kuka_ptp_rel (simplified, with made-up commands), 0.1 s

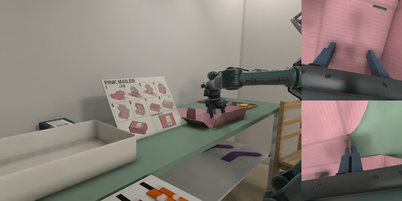R joints 82 3 -77 43 75 -91 45, 612 -53 49, 4 1 -100, -11 -99 -2, 2. L joints 87 31 -99 85 104 -64 -47, 505 70 17, -4 -35 -93, -99 12 0, 71. Torso joints 311. Base. Camera 0 1288 331, 64 -75 -17, -76 -65 0

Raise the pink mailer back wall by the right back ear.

R: PTP_REL {A1 -0.16, A2 1.32, A3 0.22, A4 3.53, A5 0.04, A6 -0.83, A7 2.06}
R: GRIP(4.6)
L: GRIP(72.3)
